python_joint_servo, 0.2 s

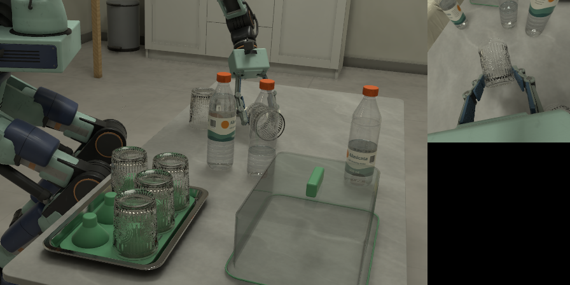R joints 4 63 28 91 -80 65 -34, 588 -33 513, 16 -62 -77, -97 -25 -1, 71. Torso joints 83. Base. Camera 384 -1471 1005, 6 93 -37, 100 -5 4
arm.servo_j([0.077, 1.100, 0.481, 1.593, -1.405, 1.139, -0.589])
arm.gripper.move(0.071)
torso.move(0.083)
base.move(0.000, 0.000, 0.000)

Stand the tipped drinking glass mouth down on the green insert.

arm.servo_j([0.192, 0.956, 0.548, 1.716, -1.289, 1.097, -0.630])
arm.gripper.move(0.063)
